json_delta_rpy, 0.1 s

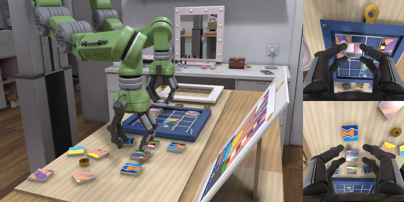R 568 -482 72, -2 2 -100, -100 -7 1, 44, tips 18 -30 146, 18 30 147, -18 30 146, -18 -30 146. L 519 -108 82, 0 1 -100, 100 4 0, 28, tips 18 21 146, 18 -23 146, -18 -23 146, -18 24 147. Base. Camera 884 -1132 400, -36 89 -29, 93 36 -3

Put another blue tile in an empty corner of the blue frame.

{"right": {"position": {"x": 3.2, "y": -10.8, "z": -3.0}, "rotation": {"roll": 0.1, "pitch": 0.1, "yaw": 0.1}}, "left": {"position": {"x": -8.7, "y": -23.0, "z": -6.5}, "rotation": {"roll": 0.1, "pitch": -0.2, "yaw": -0.6}, "grip": 0.10}}
